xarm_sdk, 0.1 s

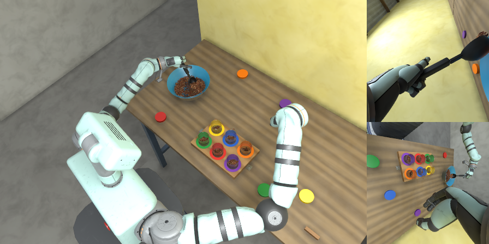R 616 -214 328, 61 -20 -77, -23 88 -41, 26, tips 13 20 104, 17 59 105, 4 59 105. L 642 403 217, 87 16 -48, -41 77 -49, 0, tips 55 -80 66, 19 -34 51, 4 -35 46. Base. Camera 58 -500 1292, 26 49 -83, 76 -63 -13
right.set_servo_cartesian([616.4, -214.5, 328.4, -151.6, 29.5, -150.4])
right.set_gripper_position(279)
right.move_thumb(12.6, 20.0, 104.2)
right.move_index(17.3, 58.9, 105.2)
right.move_middle(3.9, 59.1, 104.8)
left.set_servo_cartesian([641.8, 403.1, 217.4, -134.0, 46.7, -114.9])
left.set_gripper_position(0)
left.move_thumb(55.3, -80.4, 66.4)
left.move_index(18.9, -33.9, 50.7)
left.move_middle(4.3, -35.3, 46.0)
base.move(0.0, 0.0, 0.0)

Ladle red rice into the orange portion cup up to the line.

right.set_servo_cartesian([616.5, -214.8, 328.3, -151.7, 29.5, -150.4])
right.set_gripper_position(274)
right.move_thumb(12.2, 20.1, 104.6)
right.move_middle(3.9, 58.9, 104.8)
left.set_servo_cartesian([646.8, 366.8, 213.9, -128.5, 39.4, -117.5])
left.move_thumb(54.3, -80.3, 67.4)
left.move_index(19.5, -35.7, 47.7)
left.move_middle(4.4, -39.2, 44.1)
base.move(0.1, 0.1, 0.0)
